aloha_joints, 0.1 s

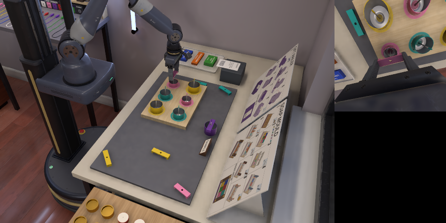R joints -28 43 89 0 48 28, 466 215 99, 0 0 -100, 0 -100 0, 65. Torso joints 510. Base. Camera 915 -949 971, -29 69 -67, 92 38 0
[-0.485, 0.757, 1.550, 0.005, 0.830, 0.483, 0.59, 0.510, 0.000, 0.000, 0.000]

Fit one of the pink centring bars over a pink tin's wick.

[-0.486, 0.768, 1.552, 0.005, 0.816, 0.484, 0.55, 0.510, 0.000, 0.000, 0.000]
